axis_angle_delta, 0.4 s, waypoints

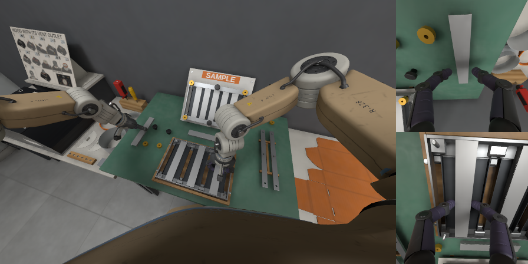R 279 -127 35, -1 0 -100, 41 91 0, 30, tips 0 -21 146, 0 25 147. L 551 236 48, 37 -17 -91, 42 91 0, 39, tips 0 28 146, 0 -27 146. Base. Camera 91 -9 599, 58 -8 -81, -14 -99 0

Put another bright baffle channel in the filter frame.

right position: 0.0 0.0 1.1; gripper: 3.9; thumb: 0.0 -0.6 0.0; index: 0.0 0.2 -0.1
left position: 0.0 0.0 0.0; gripper: 3.8; thumb: 0.0 -0.1 0.0; index: 0.0 0.1 0.0
base: 0.0 0.0 0.0
